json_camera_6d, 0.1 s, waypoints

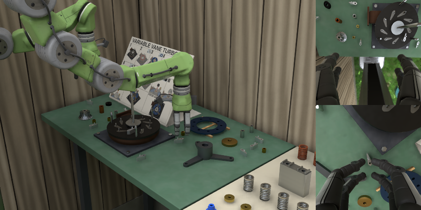R 87 92 1601, 3 92 40, -2 -40 92, 12, tips 18 -14 147, 18 14 147, -18 14 147, -18 -14 147. L -251 -94 1626, 3 92 40, 63 29 -72, 126, tips 18 74 147, 18 -74 147, -18 -74 147, -18 74 147. Base. Camera 773, -3 -92 -40
{"right": {"position": [0.087, 0.092, 1.601], "rotation": [-1.000, 0.031, -0.006, -0.018, -0.398, 0.917], "gripper": 0.012, "thumb": [0.018, -0.014, 0.147], "index": [0.018, 0.014, 0.147], "middle": [-0.018, 0.014, 0.147], "ring": [-0.018, -0.014, 0.147]}, "left": {"position": [-0.251, -0.094, 1.626], "rotation": [0.780, -0.268, 0.565, 0.625, 0.293, -0.724], "gripper": 0.126, "thumb": [0.018, 0.074, 0.147], "index": [0.018, -0.074, 0.147], "middle": [-0.018, -0.074, 0.147], "ring": [-0.018, 0.074, 0.147]}, "base": [0.000, 0.000, 0.000]}

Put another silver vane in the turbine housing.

{"right": {"position": [0.087, 0.095, 1.602], "rotation": [-0.999, 0.034, -0.004, -0.018, -0.400, 0.916], "gripper": 0.013, "thumb": [0.018, -0.014, 0.147], "index": [0.018, 0.014, 0.147], "middle": [-0.018, 0.015, 0.147], "ring": [-0.018, -0.015, 0.147]}, "left": {"position": [-0.251, -0.094, 1.627], "rotation": [0.780, -0.269, 0.565, 0.625, 0.292, -0.724], "gripper": 0.126, "thumb": [0.018, 0.074, 0.147], "index": [0.018, -0.074, 0.147], "middle": [-0.018, -0.074, 0.147], "ring": [-0.018, 0.074, 0.147]}, "base": [0.000, 0.000, 0.000]}
